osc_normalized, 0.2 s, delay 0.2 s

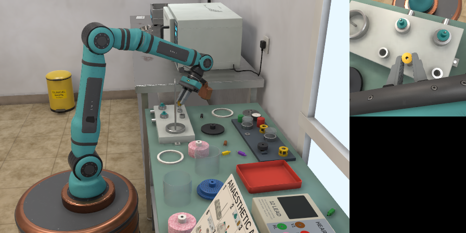R 495 244 90, -45 -44 -78, -71 71 0, 18. Base. Camera 685 -1605 849, -11 90 -41, 99 11 -1

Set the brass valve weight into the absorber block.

[0.001, 0.001, -0.028, 0.000, 0.000, 0.000, 0.74, 0.000, 0.000, 0.000]
